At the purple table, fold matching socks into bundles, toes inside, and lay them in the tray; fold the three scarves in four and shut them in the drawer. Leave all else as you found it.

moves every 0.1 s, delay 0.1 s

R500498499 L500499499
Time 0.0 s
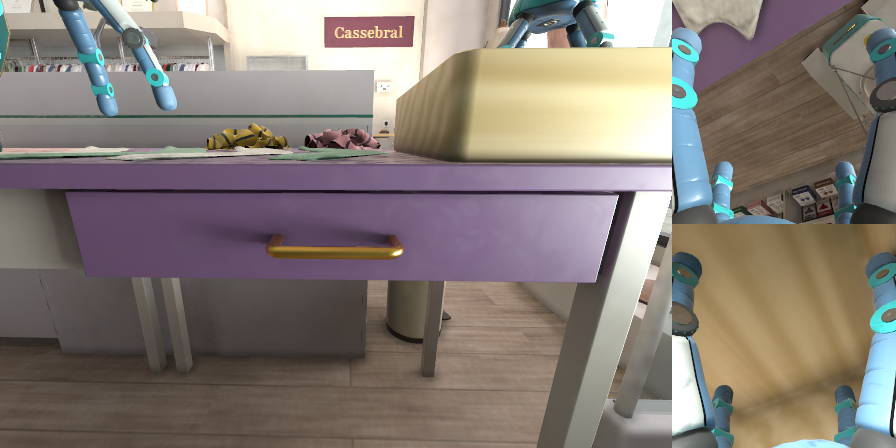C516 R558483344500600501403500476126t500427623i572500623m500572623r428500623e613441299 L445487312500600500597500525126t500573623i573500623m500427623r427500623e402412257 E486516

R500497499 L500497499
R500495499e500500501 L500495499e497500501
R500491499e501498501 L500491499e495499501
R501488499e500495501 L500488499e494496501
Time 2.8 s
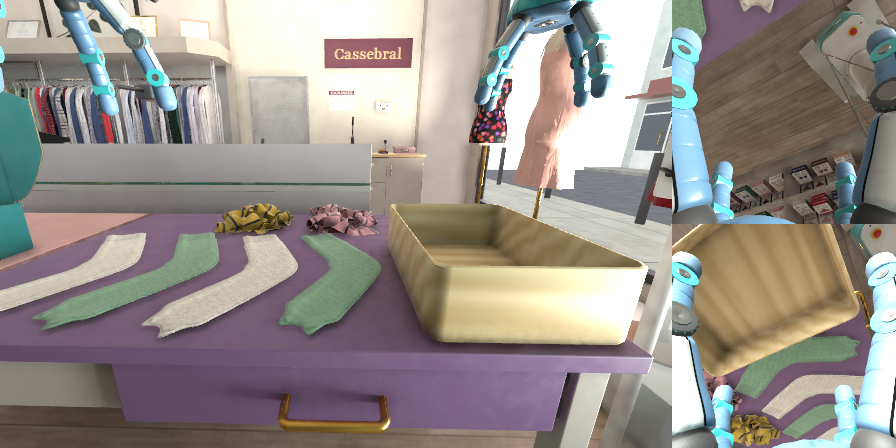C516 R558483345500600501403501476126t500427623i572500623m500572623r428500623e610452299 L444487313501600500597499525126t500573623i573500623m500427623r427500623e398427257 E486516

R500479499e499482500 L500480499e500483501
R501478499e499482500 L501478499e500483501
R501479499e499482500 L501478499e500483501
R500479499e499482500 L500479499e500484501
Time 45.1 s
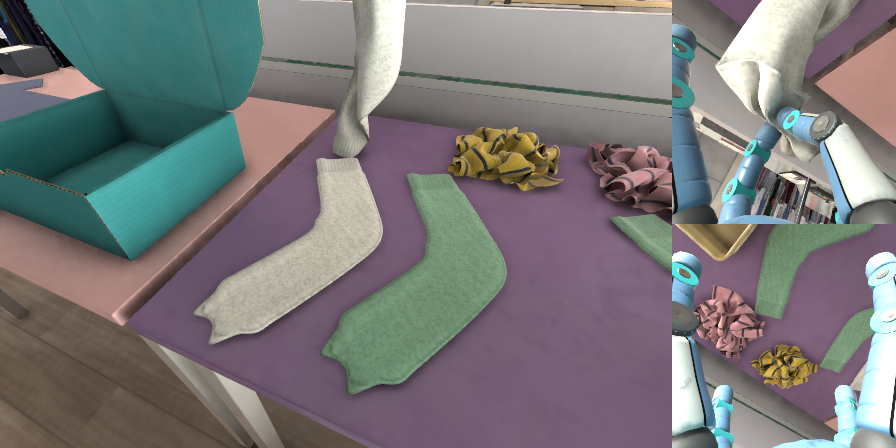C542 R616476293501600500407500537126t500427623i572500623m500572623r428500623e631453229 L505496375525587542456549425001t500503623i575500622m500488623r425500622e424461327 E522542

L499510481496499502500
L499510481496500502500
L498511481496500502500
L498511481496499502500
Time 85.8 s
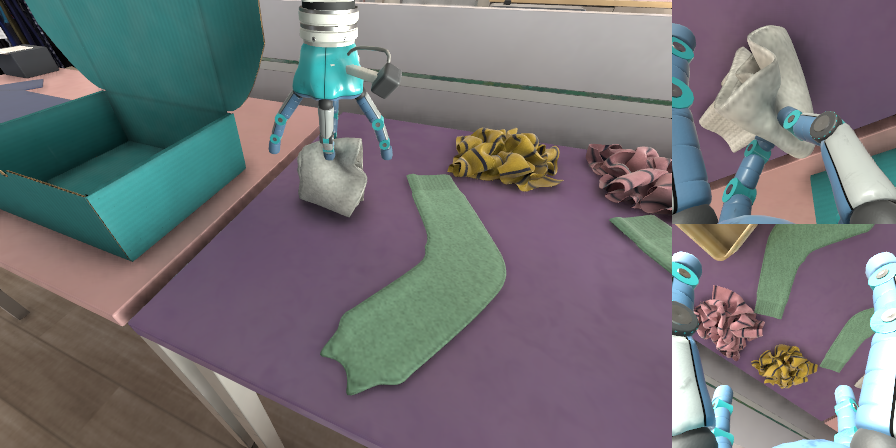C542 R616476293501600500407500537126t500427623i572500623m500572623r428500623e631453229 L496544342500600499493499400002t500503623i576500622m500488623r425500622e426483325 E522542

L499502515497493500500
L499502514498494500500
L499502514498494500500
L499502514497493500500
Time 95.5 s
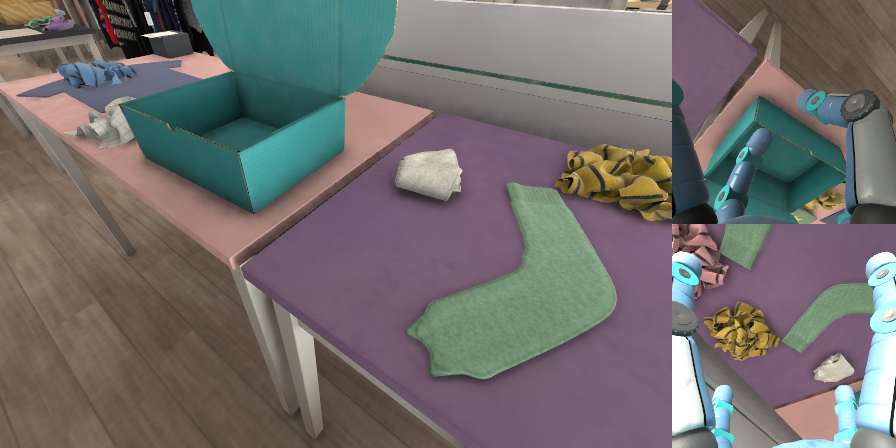C542 R616476293501600500407500537126t500427623i572500623m500572623r428500623e631453226 L454494300500600500435500424030t500522623i595500610m500479623r407500611e388458315 E522542

L500499500 B500513547
R500499499 B501515538
Le498494498 B502516525
R500498498
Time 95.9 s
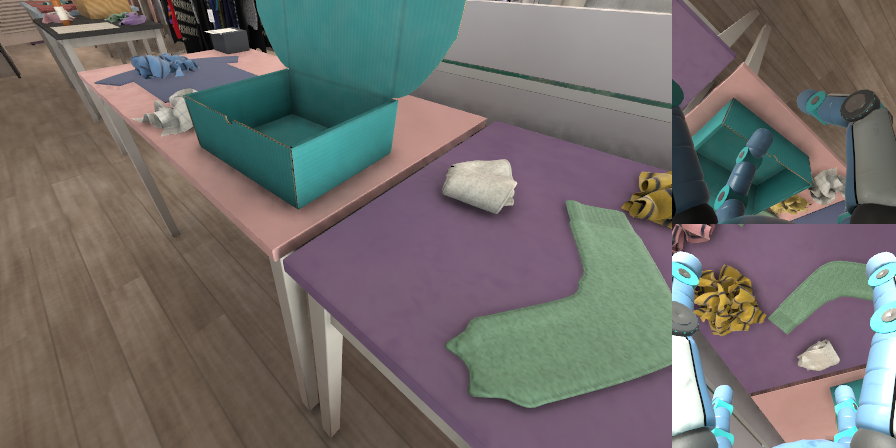C542 R616476293501600500407500537126t500427623i572500623m500572623r428500623e631453228 L454494300500600500435500424030t500522623i595500610m500479623r407500611e386458314 E522542

Le498494498
hold
hold
L500499500
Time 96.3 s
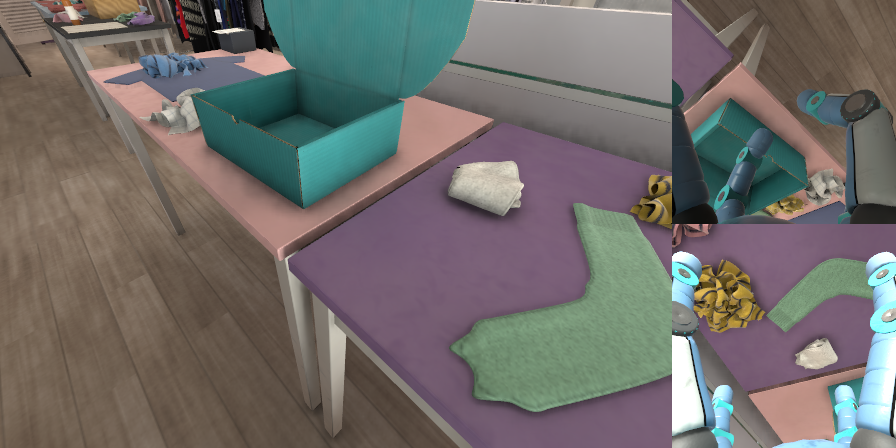C542 R616476293501600500407500537126t500427623i572500623m500572623r428500623e631453229 L454494300500600500435500424030t500522623i595500610m500479623r407500611e384455312 E522542

hold
hold
B500500500
E486499
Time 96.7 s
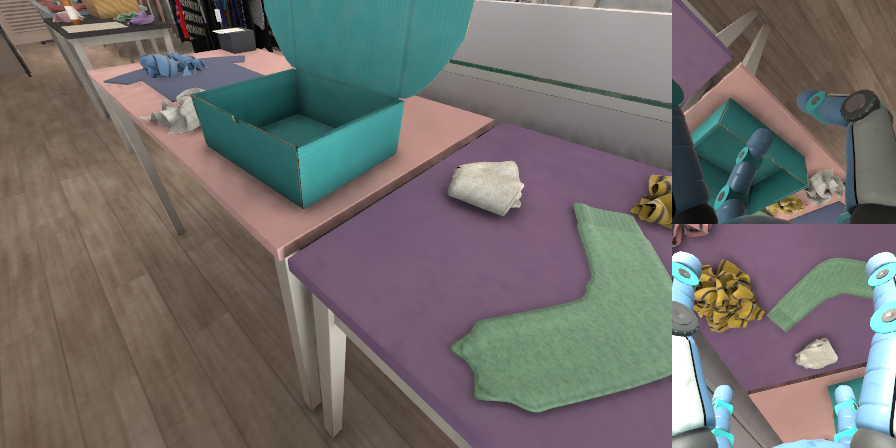C542 R616476293501600500407500537126t500427623i572500623m500572623r428500623e631453229 L454494300500600500435500424030t500522623i595500610m500479623r407500611e385455312 E522542

E459495
E426491
R501499500 L501499501 E403488
R501499498 E399487
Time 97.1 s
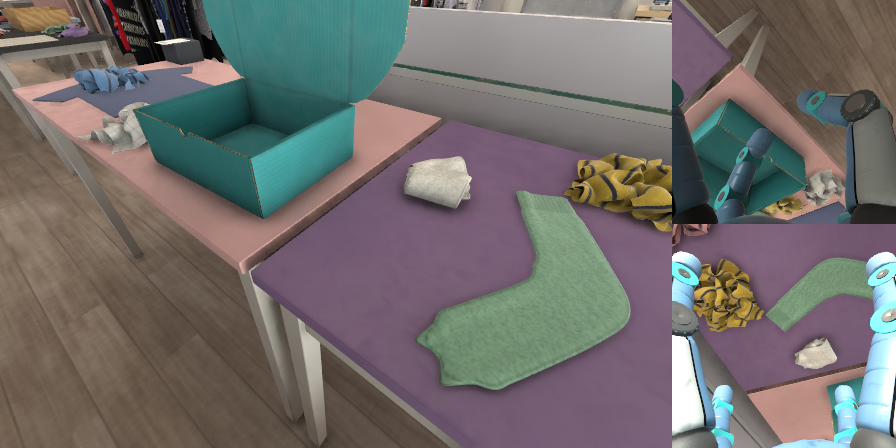C541 R601476315500600501402500518126t500427623i572500623m500572623r428500623e629454255 L442494289500600500451500413030t500522623i595500610m500479623r407500611e371456287 E510541

E416489
E447493
L500499500
hold
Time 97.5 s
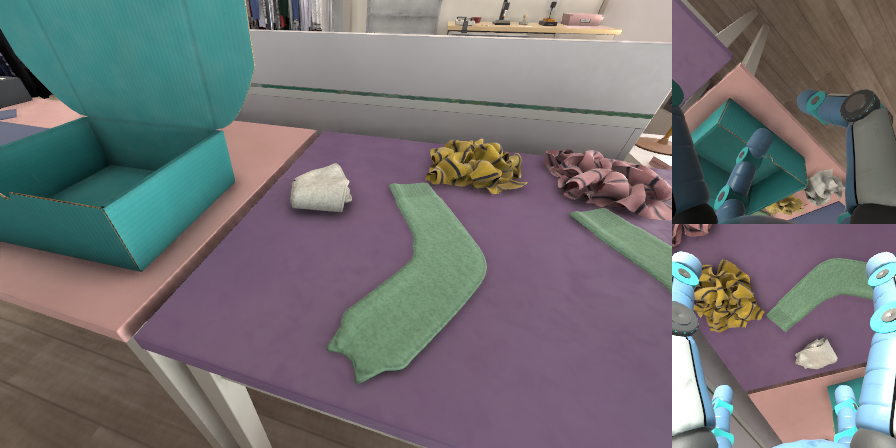C538 R568477343500600501401500484126t500427623i572500623m500572623r428500623e613455296 L425495267500600500483500401030t500522623i595500610m500479623r407500611e359457241 E491538

hold
hold
R499498499 L500499498
hold
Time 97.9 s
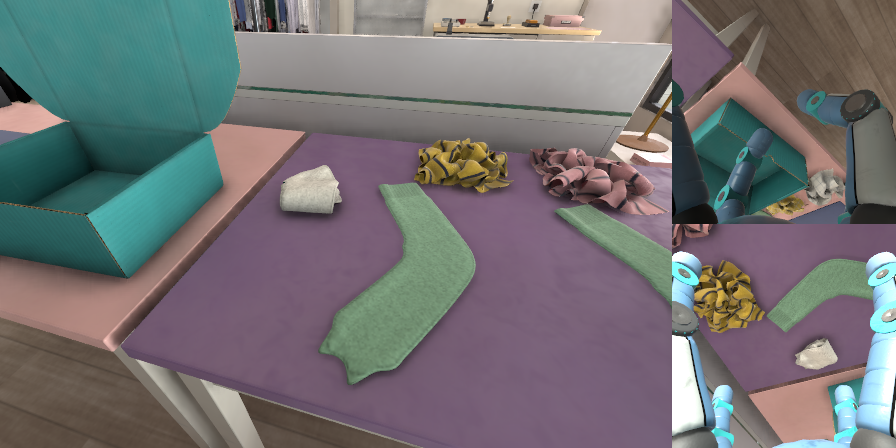C538 R566477345500600501402500483126t500427623i572500623m500572623r428500623e612455299 L425495265500600500485500401030t500522623i595500610m500479623r407500611e359457239 E490538

R499499500
Ri505500498r495500498
Ri512500494r488500494
Ri517500491r483500491
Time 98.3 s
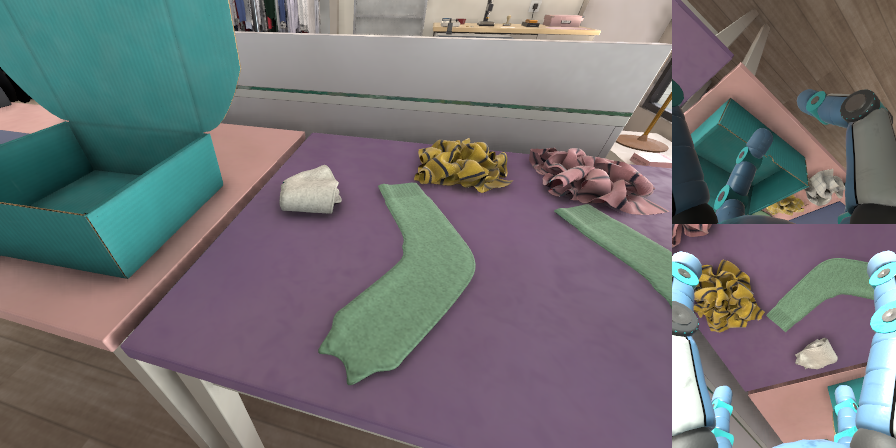C538 R565477345500600501402500483126t500427623i575500622m500572623r425500622e612455299 L425495265500600500485500401030t500522623i595500610m500479623r407500611e359457239 E490538

Ri512500493r488500493
Ri511500492r489500492
hold
Ri506500495r494500495
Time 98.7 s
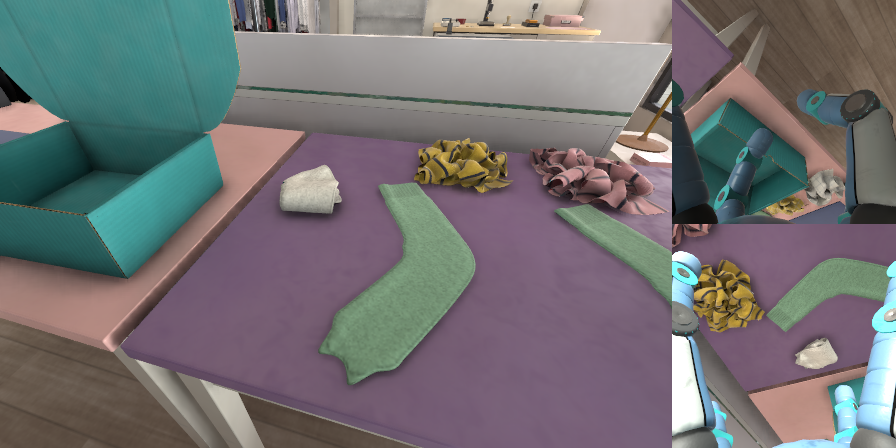C538 R565477345500600501402500483126t500427623i588500615m500572623r411500615e612455299 L425495265500600500485500401030t500522623i595500610m500479623r407500611e359457239 E490538

hold
R498501499500502500500t500505500i507500494m500495500r493500494
R489509500501508501500t500512500m500488500e499496500
R481518501502515501500t500512500e499495500
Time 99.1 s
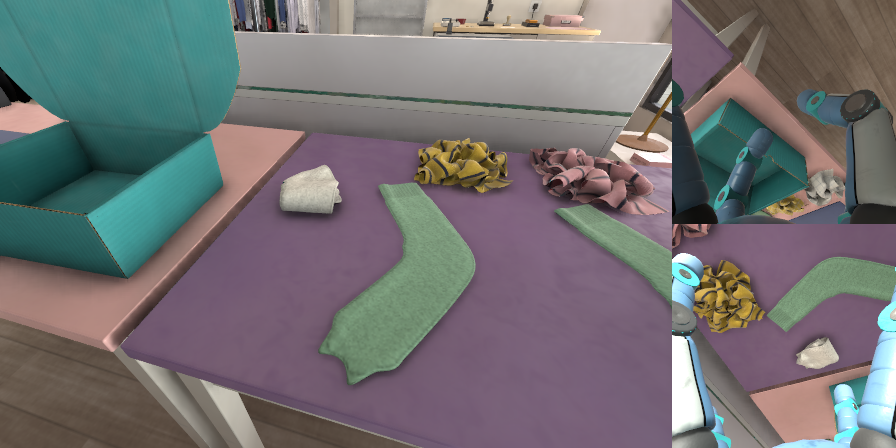C538 R564478345500600501401500486126t500430623i592500612m500569624r408500612e612455299 L425495265500600500485500401030t500522623i595500610m500479623r407500611e359457239 E490538

R478520500502518502500t500510499m500490499e497493501
R476521500501518502500t500507500m500490500r498500498e494494503
R477521501501518502500t500505500m500489500e493503505
R477521501502518502500t500505500m500488500e490508508 L500498499
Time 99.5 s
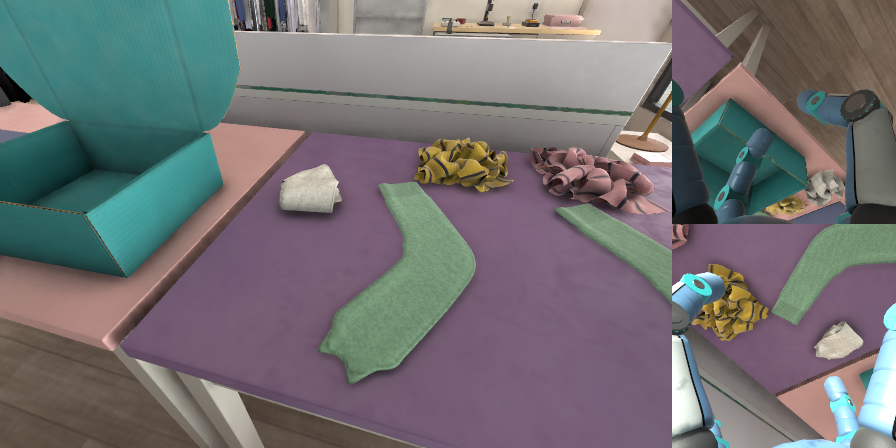C538 R554487345498600503401498512099t500443623i595500610m500556623r406500610e610452299 L425495265500600500485500401030t500522623i595500610m500479623r407500611e359457239 E490538

R478522500502517502500t500506500m500489500e491510507
R478521501502517502500t500507500m500496500
R477521501502518502500t500508500m500496500
R477521501502518501500t500508500
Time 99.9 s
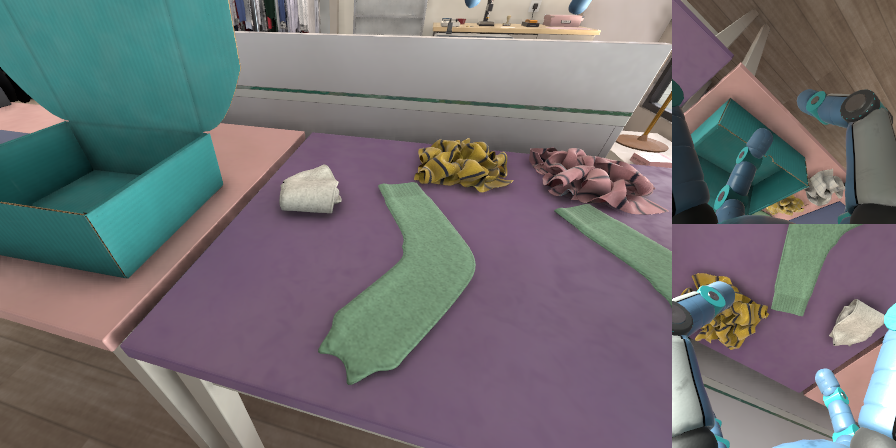C538 R544498346497600507408494538081t500451623i595500610m500545623r406500611e606456303 L425495265500600500485500401030t500522623i595500610m500479623r407500611e359457239 E490538

R477521501502518501500t500499500i501500499m500492499r498500498
R477521500502518502500t500509499i499500501m500479496r500500499
R477521500502518502500t500504499i501500499m500495499r498500498
R477521501501518502500t500502500i502500498m500506501r498500498
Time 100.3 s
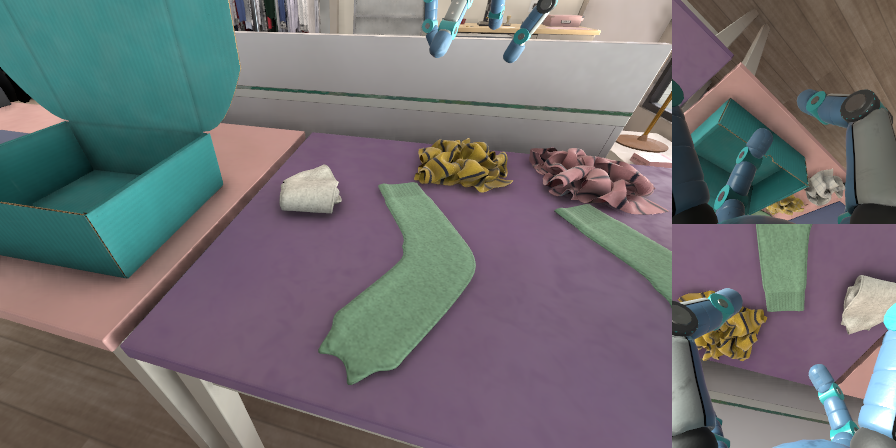C538 R534508347497599511422491562062t500458623i594500611m500533622r407500612e599461306 L425495265500600500485500401030t500522623i595500610m500479623r407500611e359457239 E490538

R477521501501518502500m500511502r498500498
R477521501502517502500
R477521501502517502500i503500497r496500496
R478521501502518501500
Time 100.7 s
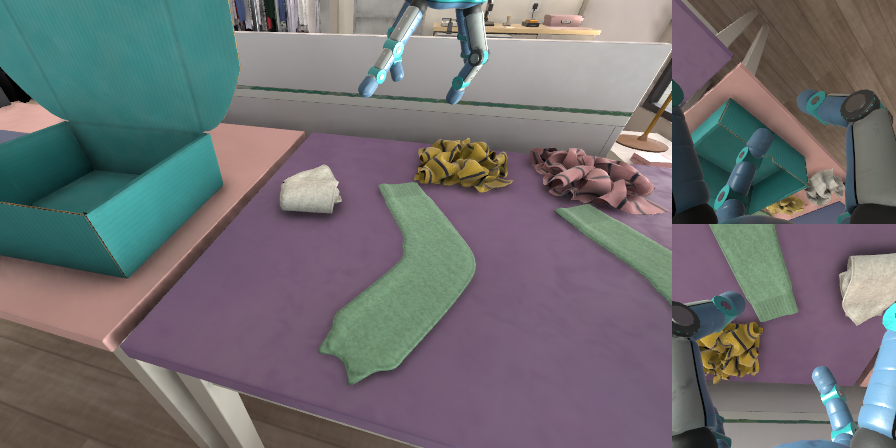C538 R523518348497599513441488580071t500457623i594500610m500542623r409500613e591467309 L425495265500600500485500401030t500522623i595500610m500479623r407500611e359457239 E490538

R477521501502518501500
R477521501502517502500
R477521501502516502500
R477521503501515502500
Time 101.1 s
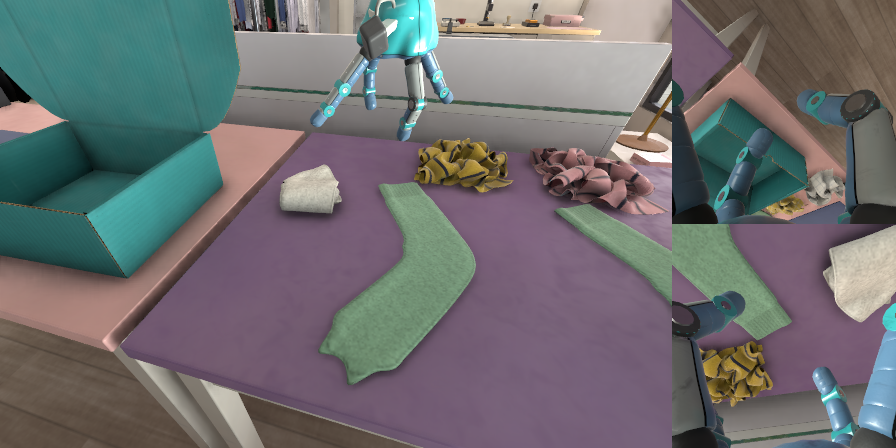C538 R513528349499599516466485593072t500457623i594500610m500542623r408500612e581473311 L425495265500600500485500401030t500522623i595500610m500479623r407500611e359457239 E490538

R477521504501512502500
R477521506501509501500
R477521506500509501500
R476521506500509502500
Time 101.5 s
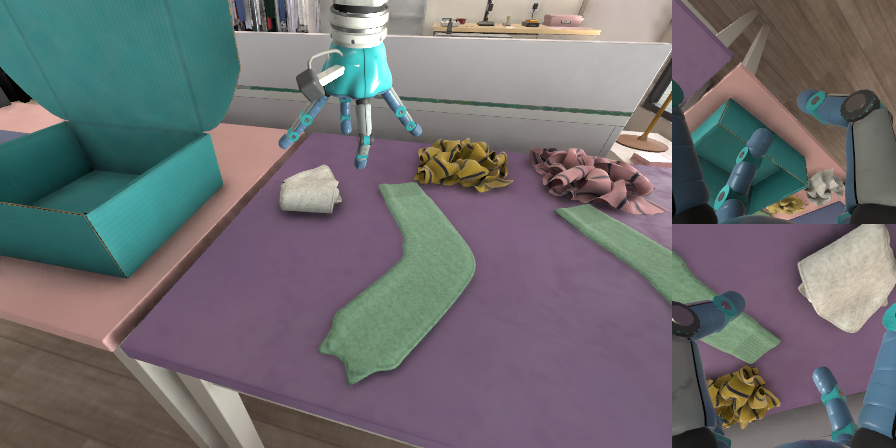C538 R503538351500599517483483597072t500457623i594500610m500542623r408500612e569479311 L425495265500600500485500401030t500522623i595500610m500479623r407500611e359457239 E490538

R476522506501509502500
R477521507501509501500
R477521506500509501500
R479519506501508501500
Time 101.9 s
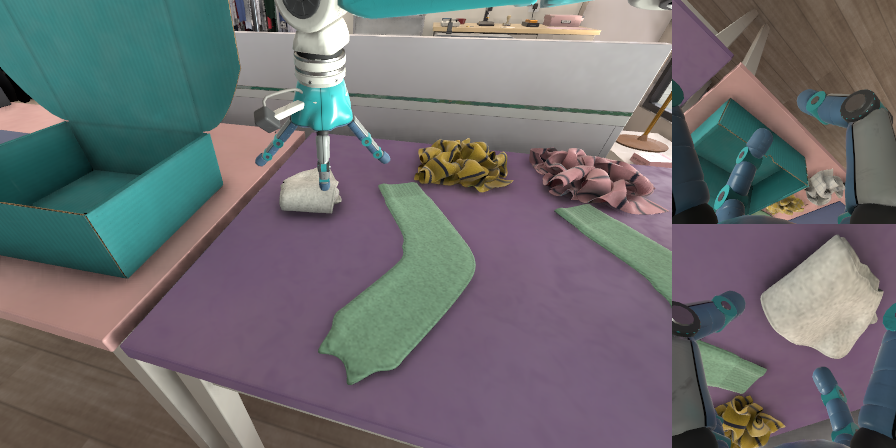C538 R492548354501599517497483599072t500457623i594500610m500542623r408500612e555485309 L425495265500600500485500401030t500522623i595500610m500479623r407500611e359457239 E490538

R488510503501505501500
R497501500
hold
hold
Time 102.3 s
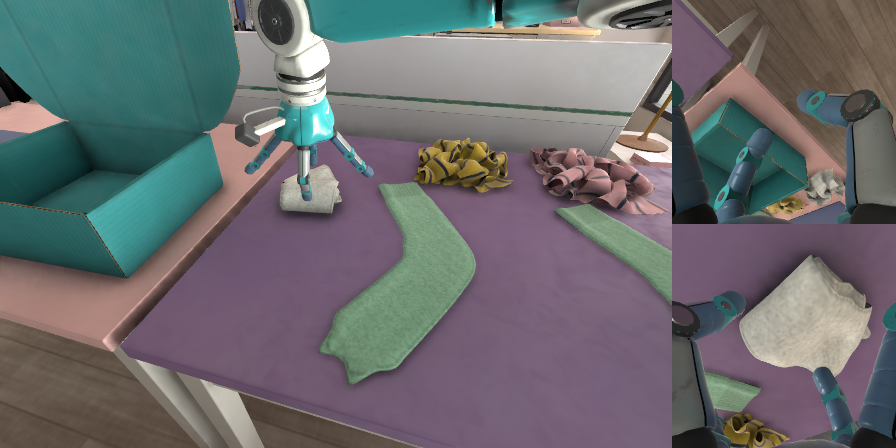C538 R488553356501599517503483598072t500457623i594500610m500542623r408500612e546487306 L425495265500600500485500401030t500522623i595500610m500479623r407500611e359457239 E490538

hold
hold
R500498499
R500497499
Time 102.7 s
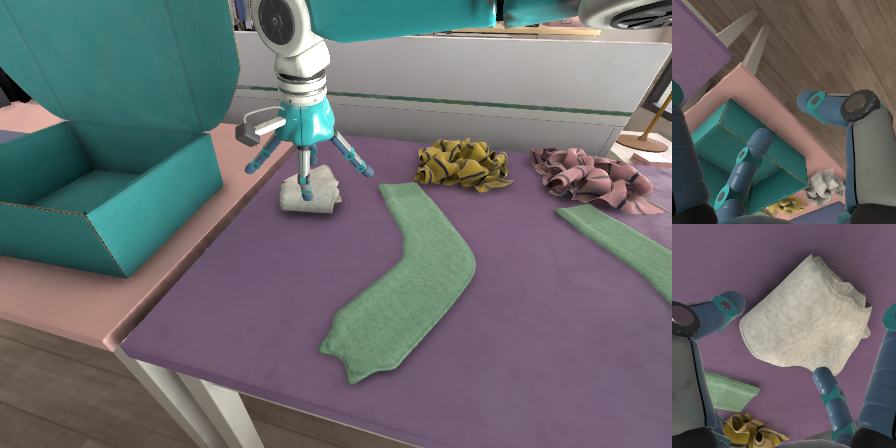C538 R488553356501598517503483598072t500457623i594500610m500542623r408500612e546487306 L425495265500600500485500401030t500522623i595500610m500479623r407500611e359457239 E490538

hold
hold
R500499500
R498504502
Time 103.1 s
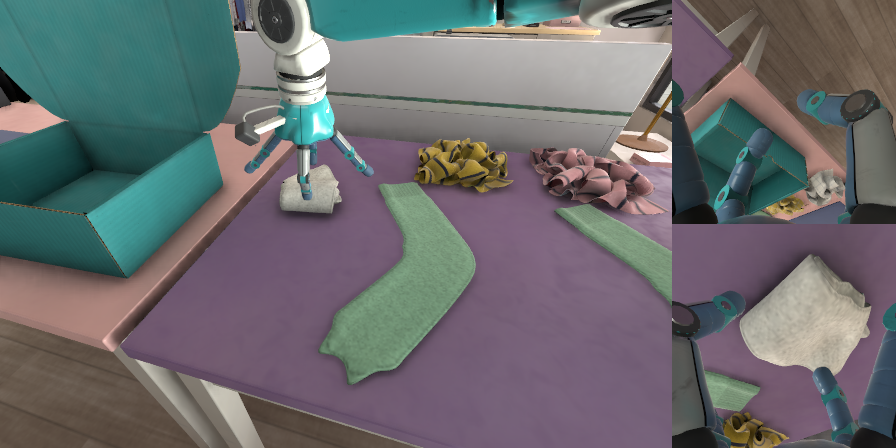C538 R488552356501598517503483598072t500457623i594500610m500542623r408500612e546487306 L425495265500600500485500401030t500522623i595500610m500479623r407500611e359457239 E490538

R496509503
R496511503
R497510503
R497508502
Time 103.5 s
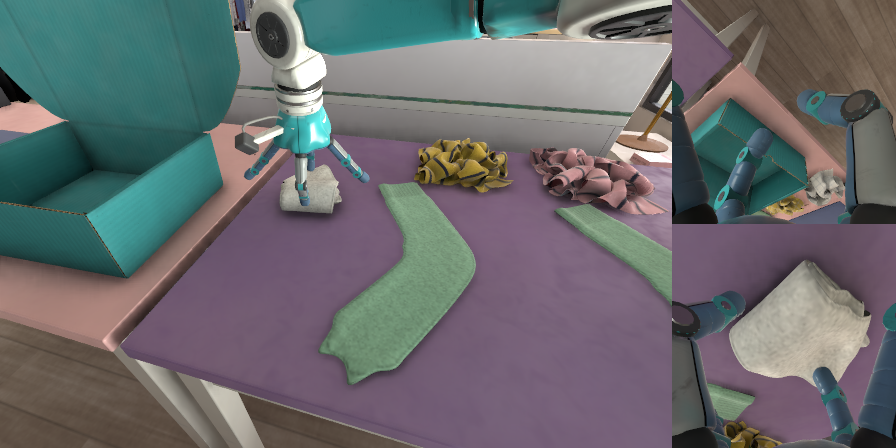C538 R487557357501599517503483598072t500457623i594500610m500542623r408500612e542488304 L425495265500600500485500401030t500522623i595500610m500479623r407500611e359457239 E490538

R498507501
R499505500
R500504500
R501504500
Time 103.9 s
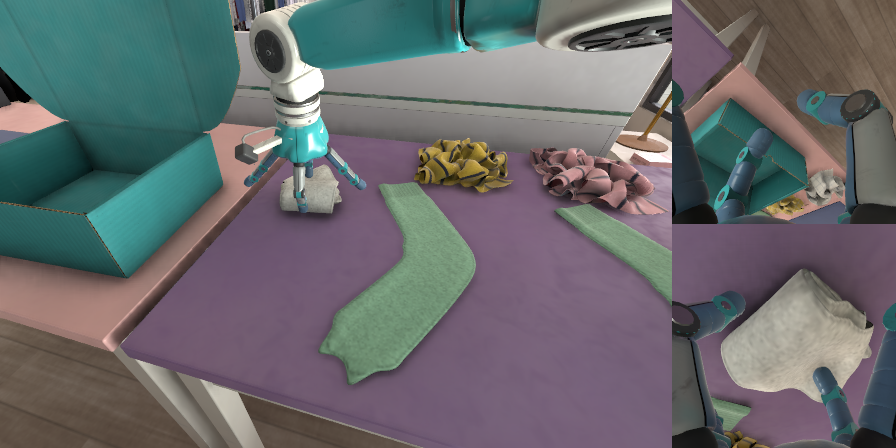C538 R486560358501599517503483598072t500457623i594500610m500542623r408500612e538489302 L425495265500600500485500401030t500522623i595500610m500479623r407500611e359457239 E490538

R500504499
R500502499
hold
hold
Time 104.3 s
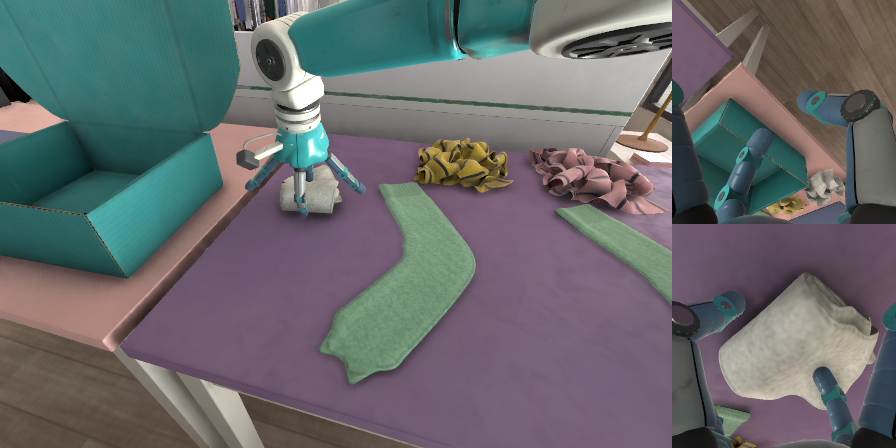C538 R486562358501598517503483598072t500457623i594500610m500542623r408500612e537490302 L425495265500600500485500401030t500522623i595500610m500479623r407500611e359457239 E490538

R500501499
R500504499
hold
hold
hold
